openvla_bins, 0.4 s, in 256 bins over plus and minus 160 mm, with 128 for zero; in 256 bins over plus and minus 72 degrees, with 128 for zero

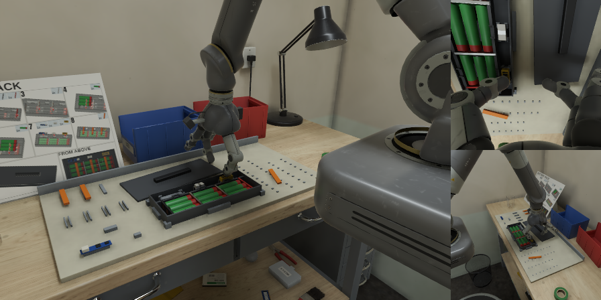R -18 39 891, -4 90 43, -54 -38 75, 60, tips 0 -43 166, 30 122 159, 0 41 169, -30 124 157. Base. Camera 436, 1 -92 -39

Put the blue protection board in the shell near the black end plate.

128 125 127 128 128 128 102 128 128 128 128 128 128 128 128 128 128 128 128 128 128 128
